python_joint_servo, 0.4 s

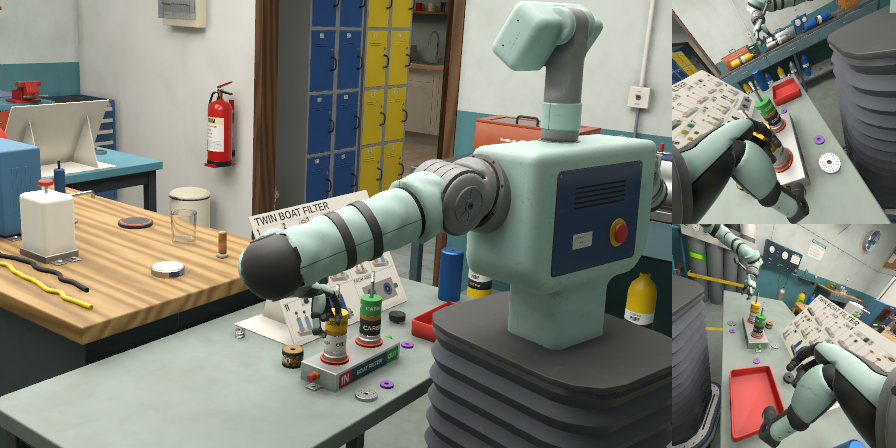R joints 26 68 -18 104 138 -93 3, 378 -271 230, -37 21 -91, 50 87 0, 36, tips 13 6 94, 13 73 95, 5 37 62. L joints 5 78 -25 123 119 -61 -13, 279 254 136, -29 -16 -94, -49 87 0, 36, tips 13 -6 94, 13 -72 95, 5 -37 62. Torso joints 325. Base. Camera -838 1137 722, 76 -60 -26, -61 -79 4
right.servo_j([0.453, 1.187, -0.322, 1.815, 2.416, -1.621, 0.052])
right.gripper.move(0.036)
right.move_thumb(0.013, 0.006, 0.094)
right.move_index(0.013, 0.073, 0.095)
right.move_middle(0.005, 0.037, 0.062)
left.servo_j([0.095, 1.354, -0.444, 2.148, 2.071, -1.069, -0.232])
left.gripper.move(0.036)
left.move_thumb(0.013, -0.006, 0.094)
left.move_index(0.013, -0.072, 0.095)
left.move_middle(0.005, -0.037, 0.062)
torso.move(0.325)
base.move(0.000, 0.000, 0.000)

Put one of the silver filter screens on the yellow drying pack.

right.servo_j([0.453, 1.188, -0.321, 1.816, 2.416, -1.620, 0.052])
right.move_thumb(0.013, 0.006, 0.095)
right.move_index(0.013, 0.073, 0.094)
right.move_middle(0.005, 0.037, 0.061)
left.servo_j([0.043, 1.151, -0.613, 2.164, 1.639, -0.966, -0.152])
left.move_index(0.013, -0.073, 0.094)
base.move(0.000, 0.000, 0.001)
